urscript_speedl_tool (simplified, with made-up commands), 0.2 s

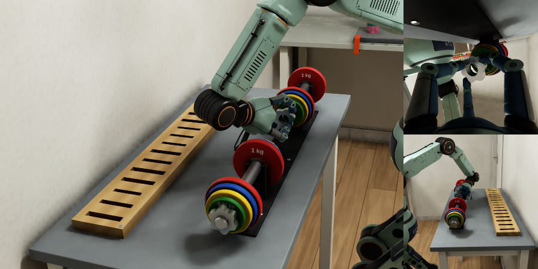R 172 551 1247, 67 41 62, -31 -60 74, 41, tips 0 -20 142, 32 8 145, -32 8 145. Base. Camera 635, -3 42 91, 100 6 0

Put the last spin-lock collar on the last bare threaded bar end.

speedl(in_tool([0.020, 0.007, 0.043, 0.00, 0.00, 0.00]), a=5)
rq_move(208)
set_thumb([0.000, 0.006, 0.000])
set_index([-0.005, 0.000, 0.000])
set_middle([0.000, 0.000, 0.000])
set_base([0.000, 0.000, 0.00])
